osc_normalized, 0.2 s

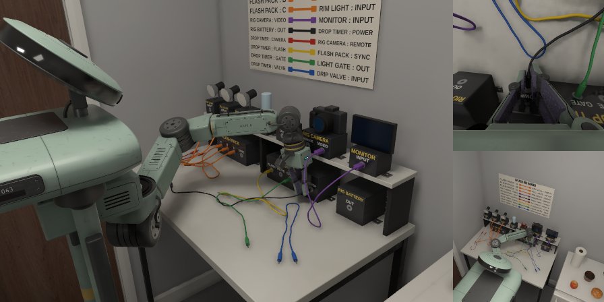R 778 -35 54, 13 -13 -98, -3 99 -14, 9. Base. Camera 4 -787 630, 50 78 -37, 83 -56 -6

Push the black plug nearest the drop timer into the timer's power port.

[0.000, 0.000, 0.000, 0.000, 0.000, 0.000, 1.00, 0.000, 0.000, 0.000]
